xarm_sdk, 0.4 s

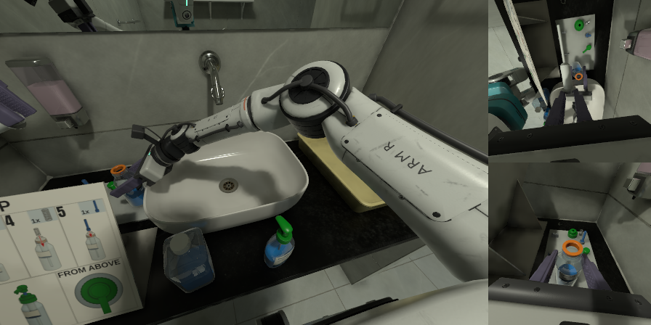R 547 243 94, 11 84 -54, 99 -13 0, 59. L 500 281 339, 0 -31 -95, 100 0 0, 21. Base. Camera 151 -22 460, 72 -19 -67, -26 -97 0
right.set_servo_cartesian([547.0, 242.8, 93.6, 179.9, -57.6, 82.6])
right.set_gripper_position(391)
left.set_servo_cartesian([499.5, 281.3, 339.5, -180.0, 18.0, 90.1])
left.set_gripper_position(137)
base.move(0.0, 0.0, 0.0)

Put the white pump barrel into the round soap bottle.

right.set_gripper_position(325)
left.set_servo_cartesian([499.6, 281.3, 339.5, -180.0, 18.0, 90.1])
left.set_gripper_position(0)
base.move(-0.2, 0.0, 0.0)
